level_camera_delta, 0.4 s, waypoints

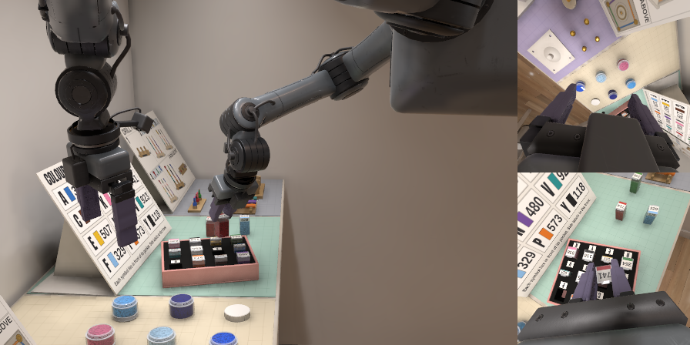R -93 403 1251, -34 77 53, 85 1 53, 27. L -226 268 792, 1 98 19, -69 -14 72, 94. Base. Camera 533, 0 24 97, 100 1 0

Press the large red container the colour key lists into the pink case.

R496502492500515499490 L500500500500500500500 B500500500
